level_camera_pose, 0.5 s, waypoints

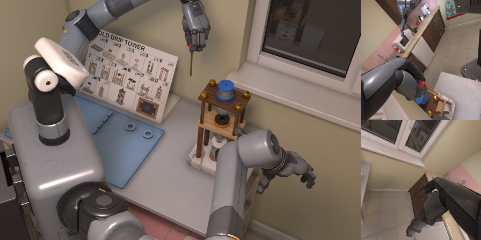R 284 979 733, 0 100 0, 92 0 40, 96, tips 17 -13 122, 29 106 123, 6 107 125, -18 107 121. L 68 946 1233, 0 100 1, -47 -1 88, 12, tips 16 -32 123, 25 -61 124, 6 -60 124, -14 -43 56. Base. Camera 2315, 2 72 69, 100 -3 0
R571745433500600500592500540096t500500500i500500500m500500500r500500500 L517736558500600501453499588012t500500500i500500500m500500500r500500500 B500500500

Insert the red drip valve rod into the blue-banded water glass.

L542741560500600502446498584000t502488496i499507498m500504499r500502501
